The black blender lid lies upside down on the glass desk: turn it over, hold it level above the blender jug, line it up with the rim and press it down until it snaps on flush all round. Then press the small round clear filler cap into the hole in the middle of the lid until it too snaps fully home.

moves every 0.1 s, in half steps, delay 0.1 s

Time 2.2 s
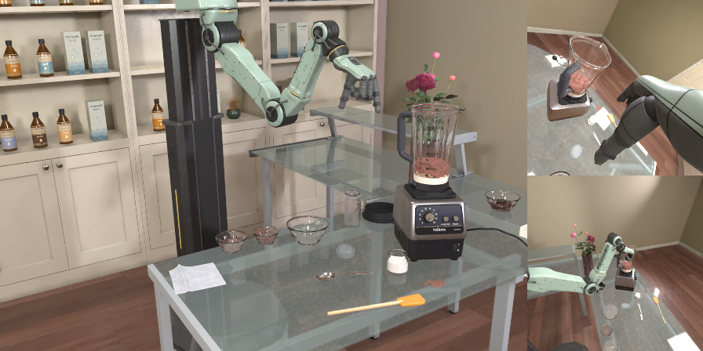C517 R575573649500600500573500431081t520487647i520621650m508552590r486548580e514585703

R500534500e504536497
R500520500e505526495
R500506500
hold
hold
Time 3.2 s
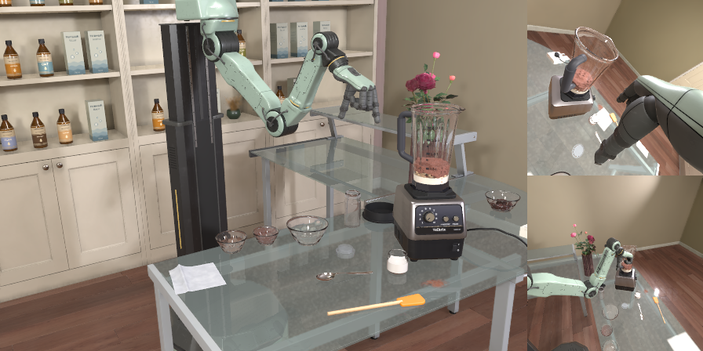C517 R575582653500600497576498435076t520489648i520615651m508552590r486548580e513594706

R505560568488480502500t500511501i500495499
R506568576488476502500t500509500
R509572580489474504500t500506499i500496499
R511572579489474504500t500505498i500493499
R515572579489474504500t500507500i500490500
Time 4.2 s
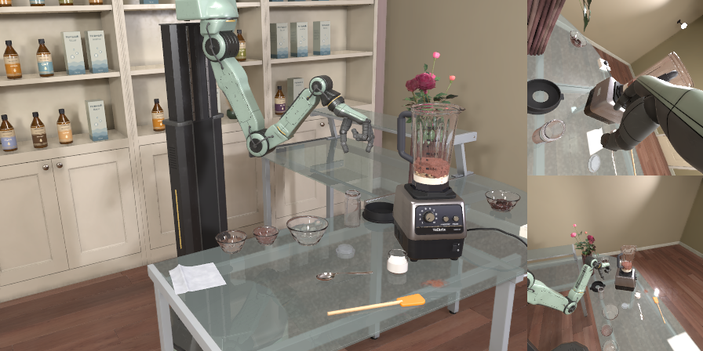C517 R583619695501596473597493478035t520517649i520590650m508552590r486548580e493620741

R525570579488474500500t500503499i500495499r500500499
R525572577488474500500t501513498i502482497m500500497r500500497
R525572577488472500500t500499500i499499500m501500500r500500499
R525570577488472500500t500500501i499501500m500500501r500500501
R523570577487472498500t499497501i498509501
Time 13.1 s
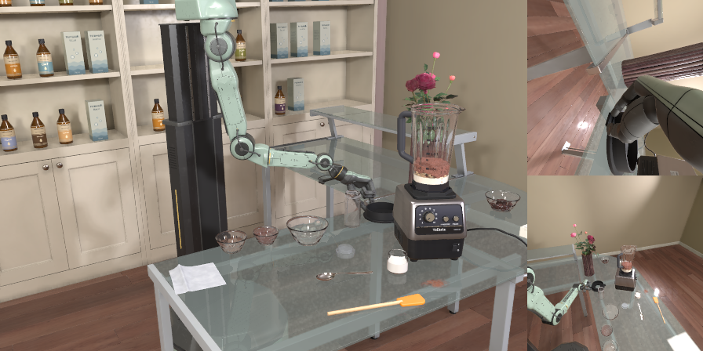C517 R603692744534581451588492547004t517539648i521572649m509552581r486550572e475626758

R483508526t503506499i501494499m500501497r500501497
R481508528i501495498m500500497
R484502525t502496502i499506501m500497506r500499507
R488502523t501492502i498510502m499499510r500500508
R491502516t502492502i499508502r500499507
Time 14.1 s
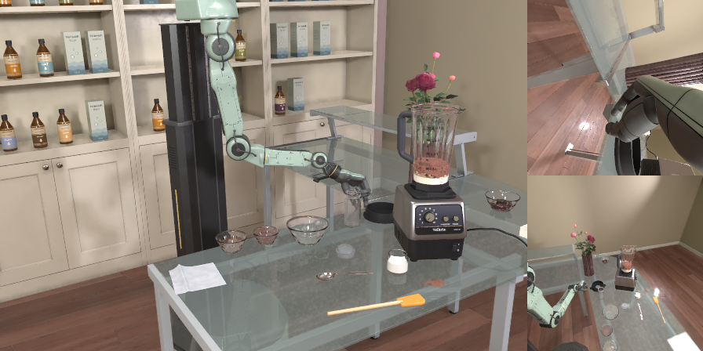C517 R599691751532582452588493547009t519536649i521576650m508553590r487548580e471627759

R518454478509500513500i499505500
R517454474509498515500
R520456468511498514500
R523464459515500513500
R525474452516500511500
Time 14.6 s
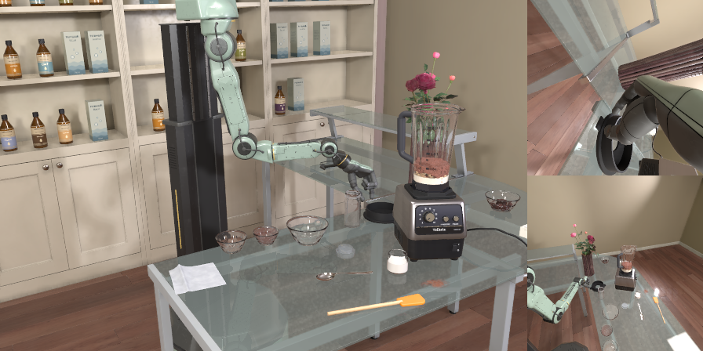C517 R604680744522589461588499548016t519532649i520580650m508553590r487548580e481625756

R527486448516500511500
R529500448516500511500
R527508452516500509500
R520520464511500506500
R510532480507500505500
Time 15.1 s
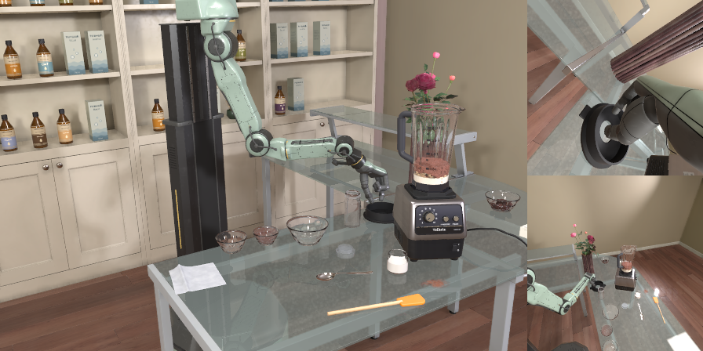C517 R611681731514596474588500548016t519531649i520580650m508553590r487548580e495621749

R501534496
R495524507
R488512521
R482504532
R479500539
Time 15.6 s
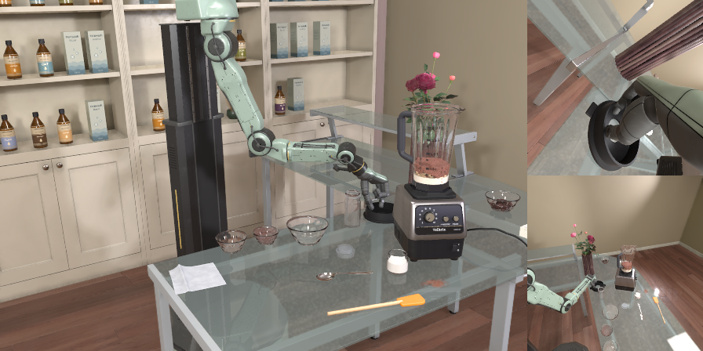C517 R609687735513596476588500548016t519532649i520580650m508553590r487548580e494621750

R479500541
R481500538
R483500530
R489502518
R496502509
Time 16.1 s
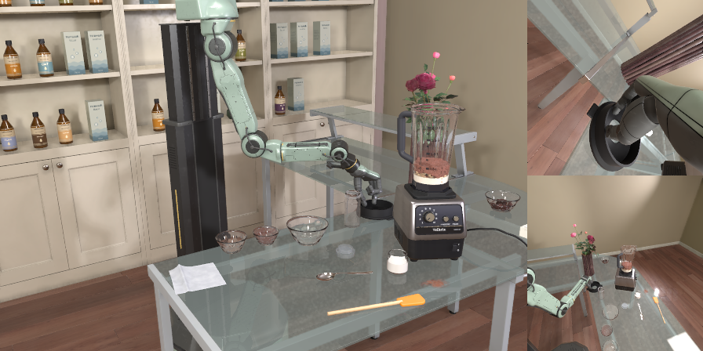C517 R604686743513596475588500548016t519532649i520580650m508553590r487548580e488623753

hold
hold
R505492493500502500500t501500500
R508482488t502497500i500505499
R506470491495502497500t501493500i499508500
R500464502489500494500i499506500
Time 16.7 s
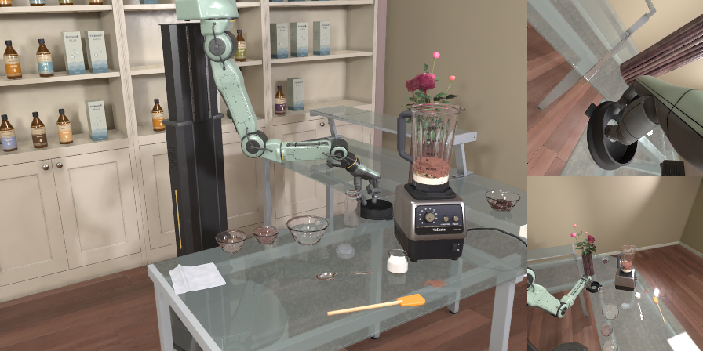C517 R605684742513596475588500547018t520530649i520582650m508553590r487548580e488623753

R490472522482500489500t499496500
R479484539475500486500
R473498548472500483500
R473512550474500483500
R479530539481500483500
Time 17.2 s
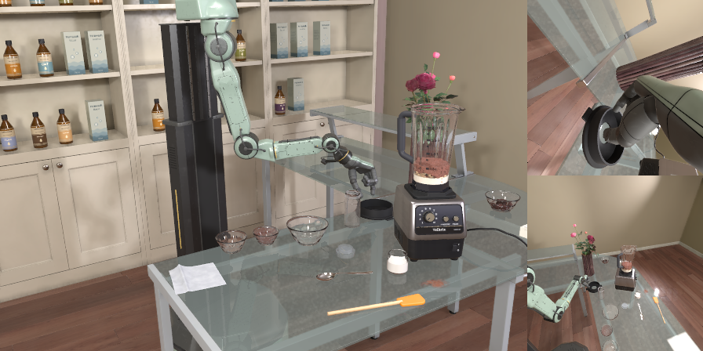C517 R601679750524587457588499547026t519525649i520587650m508553590r487548580e475626758

R486542525487500486500
R494546509
R500544500
R505538495
R503530493
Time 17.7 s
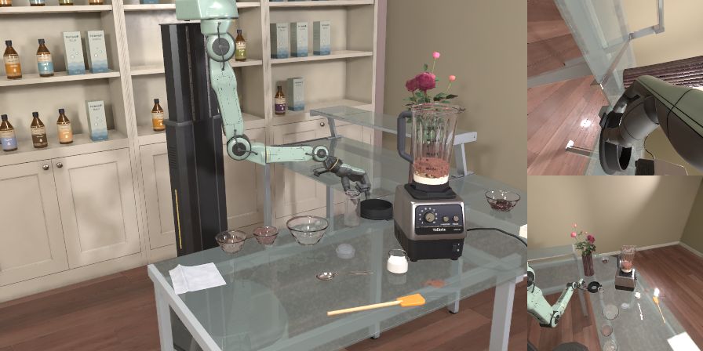C517 R599690753530581450588496547026t519525649i520587650m508553590r487548580e472627759

R501520496
R500512498
R500506500
hold
hold
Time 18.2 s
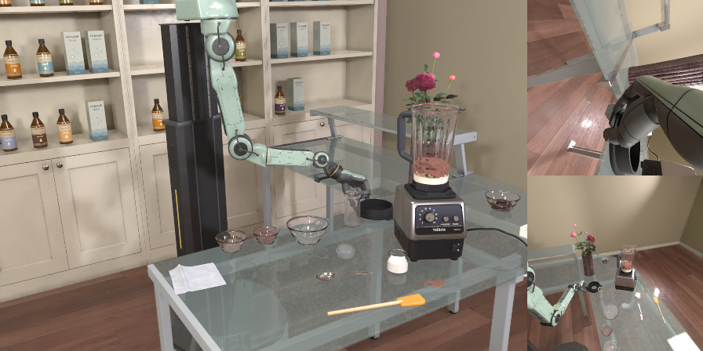C517 R599694753530581450588496547026t519525649i520587650m508553590r487548580e473627759

R500500500
Rt500503500i500498500
R502500502t500507500i500494500
Rt500510500i501491500
R502500502t500507500
Rt500503499i500496499m500500499r500500499
Rt501507498i501492498m500500496r500500497
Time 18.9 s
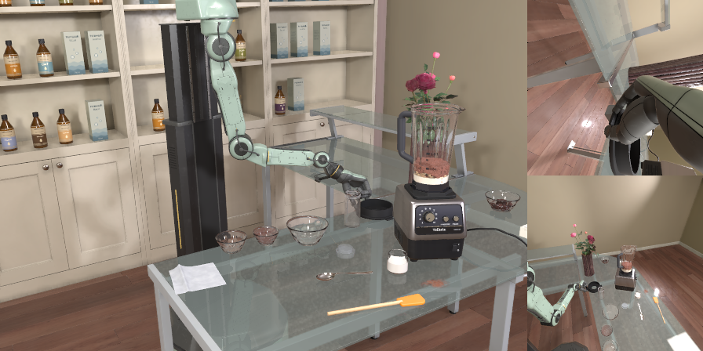C517 R600694753530581450588496547016t519531649i520581651m508553590r487548580e474627759

Rt501512497i502488497r500500496
Rm500500496
Rt501513497i502488497m500500496r500500496
R500498500m500500496
R502484498502500502500t501513497m500500496r500500497
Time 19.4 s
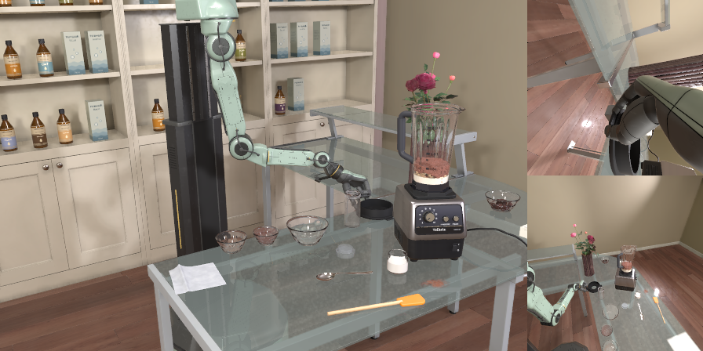C517 R600694753530581450588496547015t520532649i521580650m508553584r487548574e474627759

R505464493505502503500m500500496r500501497
R508442488507502507500
R508426486512502510500m500500497r500501497
R509416484516504511500m500500497r500501497
R509412484519506513500
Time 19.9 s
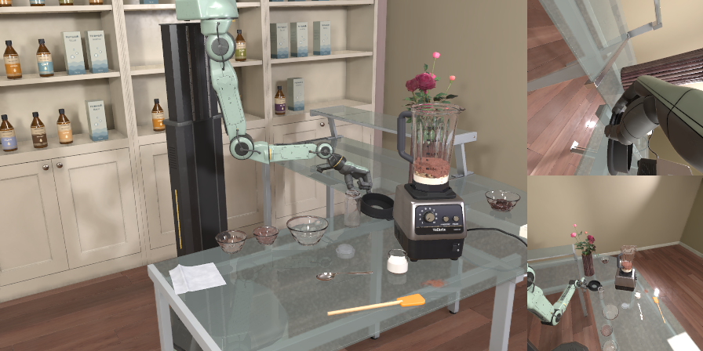C517 R601680751525586456589497545015t520532649i521580650m508553578r487549570e476626758

R511412484523510514500i501488497m500501498r500501498
R511414484527512515500
R509422484531512514500
R507432484531514514500
R510440486531514512500
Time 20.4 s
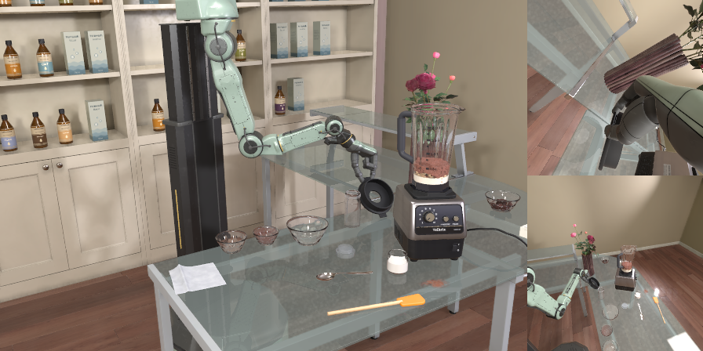C517 R603660748512596475593498538016t520532649i520580650m508554576r486551568e486624755

R510448490533514512500
R511464496534514510500
R514476499534514508500
R517488503536512505500
R517494505535512503500
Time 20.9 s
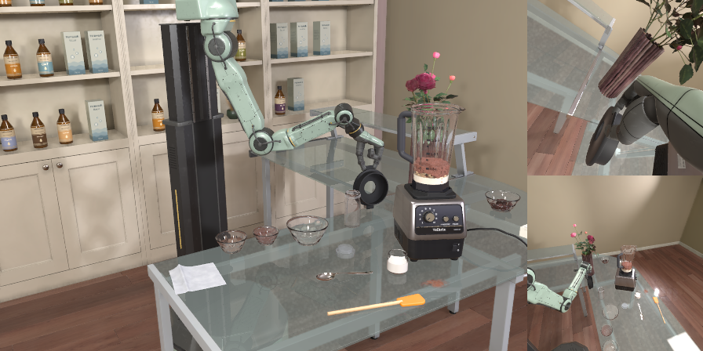C517 R606648748500600508597498524016t520532649i520580650m508554576r486551567e498619749

R518500507535512501500
R518500509535512501500
R518500507535512501500
R518500507535512501500
R518500507535512501500
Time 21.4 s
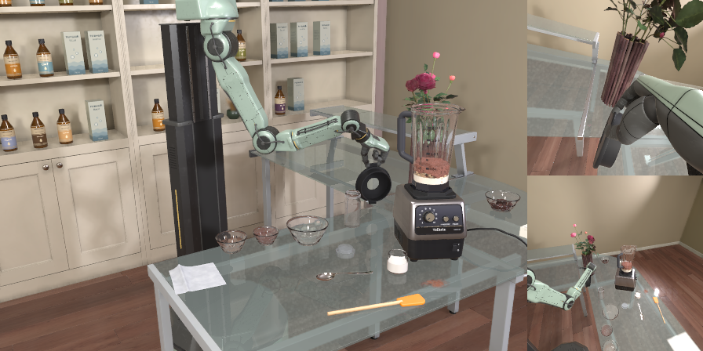C517 R611648751500591541599495511016t519532649i520580650m508554576r486551567e501618745

R518500507535512501500
R516502509535512501500
R516502509535512501500
R516502509535512501500
R516502509535512503500
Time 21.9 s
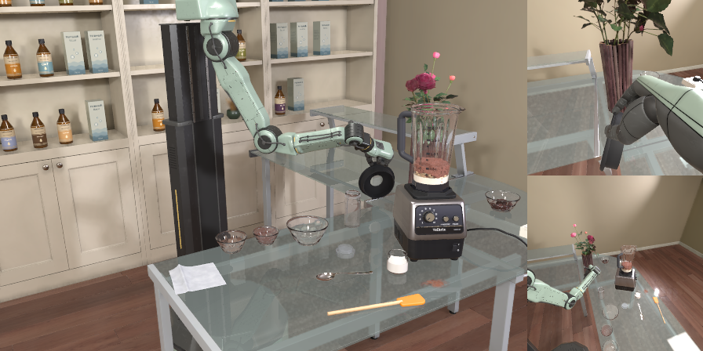C517 R616647755504573569600495499016t519532649i520580650m508554576r486551567e503617742

R516504509533512502500
R514504508529510501500
R509502506525508501500
R509500504521508502500
R505500503
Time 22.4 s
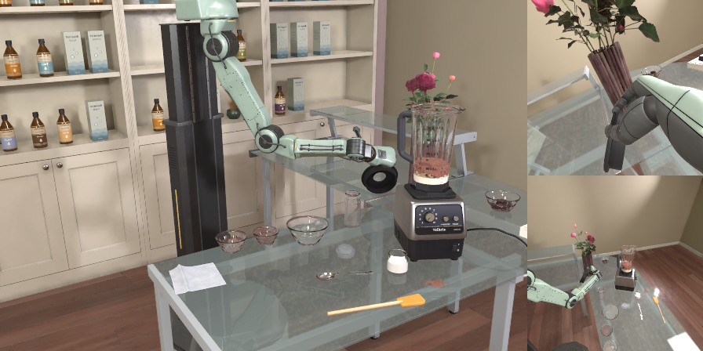C517 R620647758510551585599500489016t519532649i520580650m508554576r486551567e504616741

hold
hold
hold
R498510480t503513497r500501500
R494522458
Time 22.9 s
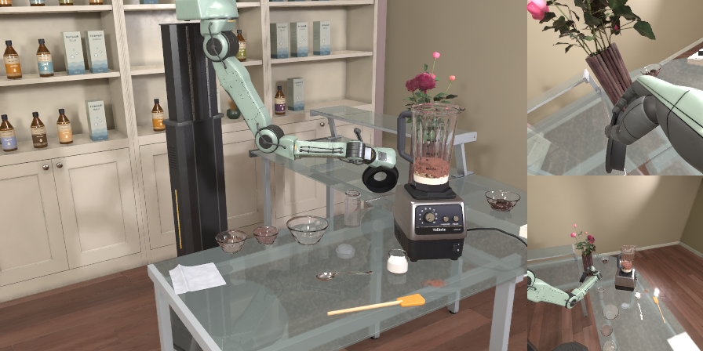C517 R620648758511549587599500488016t519532649i520580650m508554576r486551567e504616740

R493520440
R491514430498500500500
R490510429490500502500
R489510433480500502500
R491510441472500503500
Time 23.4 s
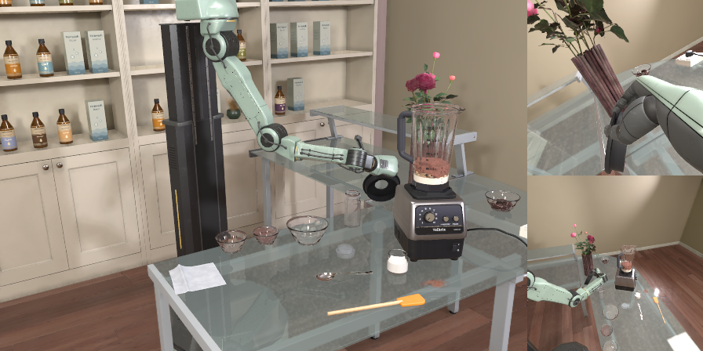C517 R618653740511553584599500487016t520532649i520580650m508554576r486552567e506613733

R494510448466500504500
R496510460464500505500
R496508470464500505500
R495510474464500505500
R495510476462498505500
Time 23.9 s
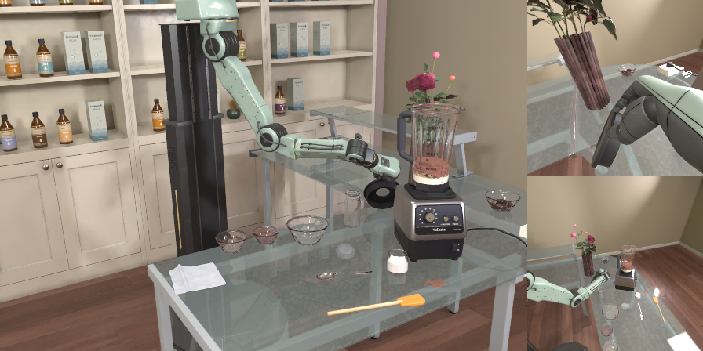C517 R616656727508577563599500487016t521532649i520580650m508554576r486552567e505613733

R496510478462498505500
R498510480464500505500
R498512480464500505500
R498512480462500505500
R496516478462500505500
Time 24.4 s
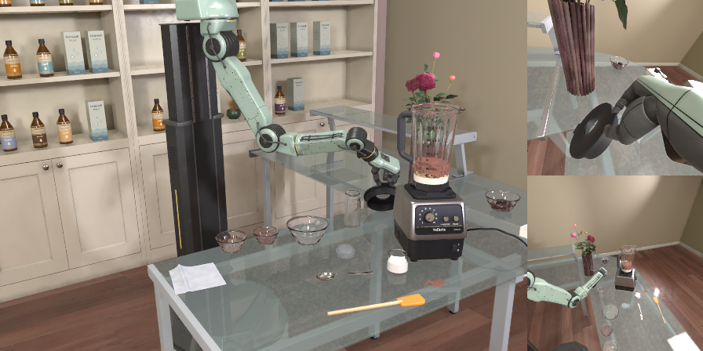C517 R615660720504594533599500488016t521532649i520580650m508554576r486552567e505615737

R495522474464500505500
R497528472464500505500t500513497
R497530474462500505500
R495532474462500505500
R495536476464500505500
